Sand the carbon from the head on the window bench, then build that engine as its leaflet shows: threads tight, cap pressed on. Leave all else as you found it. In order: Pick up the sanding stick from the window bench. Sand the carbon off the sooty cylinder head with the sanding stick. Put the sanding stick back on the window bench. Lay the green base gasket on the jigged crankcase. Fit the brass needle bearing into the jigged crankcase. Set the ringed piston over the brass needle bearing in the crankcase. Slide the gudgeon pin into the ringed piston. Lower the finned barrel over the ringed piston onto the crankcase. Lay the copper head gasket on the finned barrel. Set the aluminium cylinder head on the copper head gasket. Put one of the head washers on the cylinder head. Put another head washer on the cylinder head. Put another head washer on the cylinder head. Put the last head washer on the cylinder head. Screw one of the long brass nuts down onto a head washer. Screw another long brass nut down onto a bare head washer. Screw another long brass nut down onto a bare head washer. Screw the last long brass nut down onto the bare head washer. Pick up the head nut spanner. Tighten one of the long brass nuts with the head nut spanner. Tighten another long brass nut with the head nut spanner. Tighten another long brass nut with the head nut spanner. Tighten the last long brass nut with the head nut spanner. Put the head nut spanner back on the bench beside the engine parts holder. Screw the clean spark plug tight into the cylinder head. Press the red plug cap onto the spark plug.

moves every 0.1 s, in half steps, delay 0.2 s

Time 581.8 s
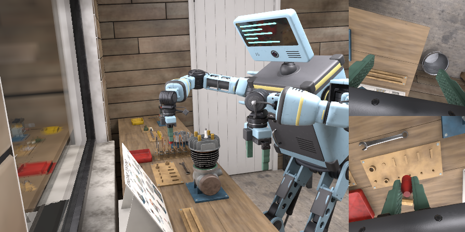C513 R491614633500600500518500402018e528548700 L566603508501600501520500402110e636559478

R562428407e492454436
R562430407e495448428
R564430406e499450423
R564434406e503454422
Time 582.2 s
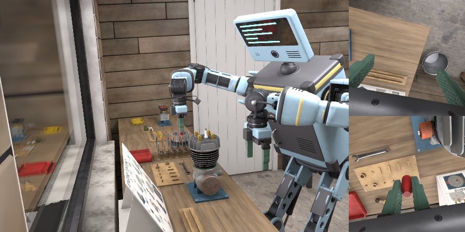C513 R504598614500600500518500402018e526539687 L566603508501600501520500402110e636559478

R564442409e507460417
R559450412e511464419
R553462422499500498500e513472427
R539486445
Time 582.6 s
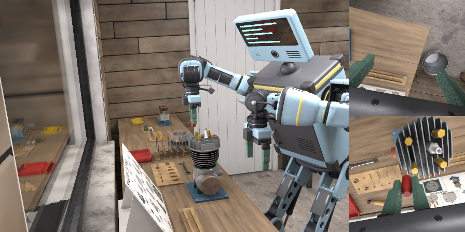C513 R519584594500600501518501402018e527528670 L566603508501600501520500402110e636559478

R521506469
R509508486
R502504496
hold
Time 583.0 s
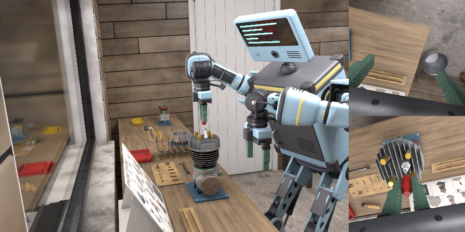C513 R528580581500600501518500402018e528525658 L566603508501600501520500402110e636559478

hold
R505508506
R507516510
R504520509498500501500
